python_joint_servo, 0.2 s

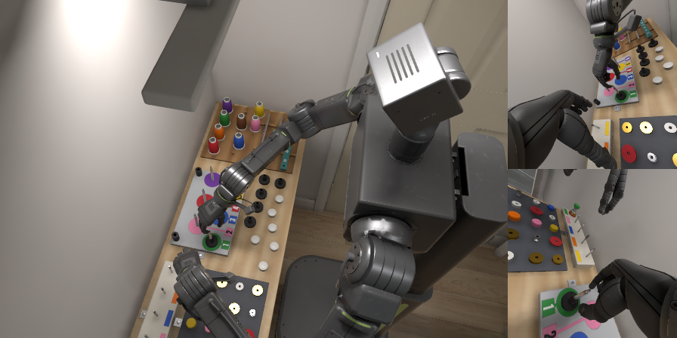R joints 34 23 -65 99 27 -59 23, 463 21 107, 0 0 -100, 74 68 0, 17, tips 13 19 104, 13 60 105, 5 38 68, -8 34 55, -18 32 49. L joints 17 47 -26 115 63 -69 -19, 452 190 196, 0 0 -100, -57 82 0, 81, tips 13 10 103, 18 -89 104, 3 -89 105, -11 -90 102, -24 -88 86. Torso joints 819. Base. Camera 236 503 1201, 12 -54 -83, -98 -21 0
right.servo_j([0.602, 0.401, -1.129, 1.734, 0.467, -1.038, 0.405])
right.gripper.move(0.017)
right.move_thumb(0.013, 0.019, 0.104)
right.move_index(0.013, 0.060, 0.105)
right.move_middle(0.005, 0.038, 0.068)
right.move_ring(-0.008, 0.034, 0.055)
right.move_little(-0.018, 0.032, 0.049)
left.servo_j([0.304, 0.823, -0.445, 2.010, 1.107, -1.209, -0.333])
left.gripper.move(0.081)
left.move_thumb(0.013, 0.010, 0.103)
left.move_index(0.018, -0.089, 0.104)
left.move_middle(0.003, -0.089, 0.105)
left.move_ring(-0.011, -0.090, 0.102)
left.move_little(-0.024, -0.088, 0.086)
torso.move(0.819)
base.move(0.000, 0.000, 0.000)

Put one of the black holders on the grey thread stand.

right.servo_j([0.488, 0.548, -1.116, 1.922, 0.379, -1.052, 0.500])
right.move_middle(0.005, 0.037, 0.064)
right.move_ring(-0.008, 0.034, 0.056)
left.servo_j([0.305, 0.823, -0.445, 2.011, 1.106, -1.210, -0.332])
